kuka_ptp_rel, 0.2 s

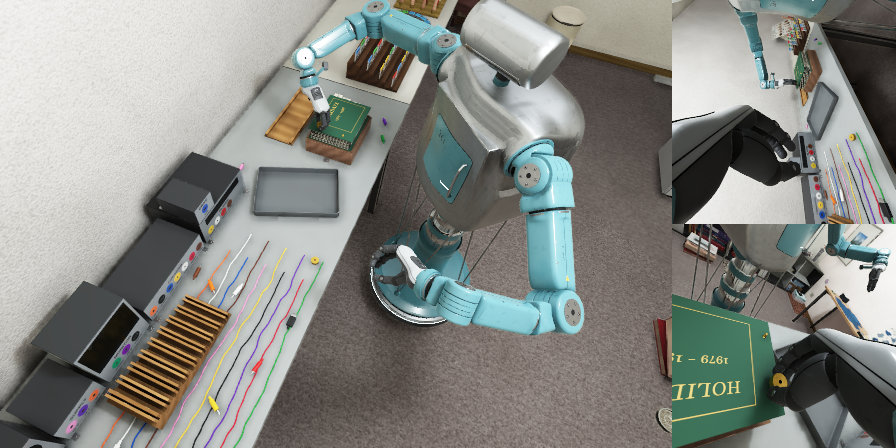R joints 78 75 -88 88 124 -75 -96, 395 -386 137, -1 0 -100, -17 99 0, 17, tips 16 31 124, 24 62 125, 7 64 125. L joints 27 61 -1 107 114 -73 -94, 468 293 301, 60 -33 -73, 25 94 -21, 15, tips 15 -32 125, 24 -62 125, 6 -62 126. Torso joints 326. Base. Camera 730 643 1110, -22 -51 -83, -95 31 5

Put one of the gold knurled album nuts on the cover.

R: PTP_REL {A1 -0.60, A2 -0.30, A3 -0.08, A4 -0.53, A5 0.02, A6 0.42, A7 -0.60}
R: GRIP(2.1)
